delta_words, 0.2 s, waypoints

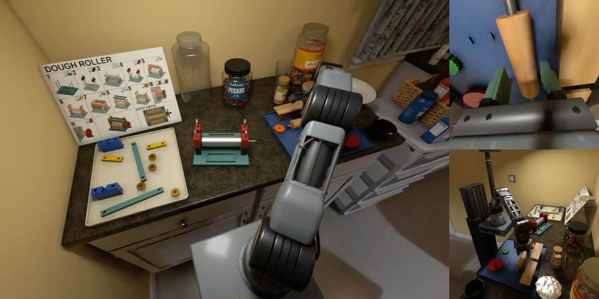R 356 544 622, 0 100 0, -31 0 95, 48. Base. Camera 602, 0 78 63, 100 0 0

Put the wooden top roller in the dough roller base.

R left 2 down 23 tipaway 0 B500500500
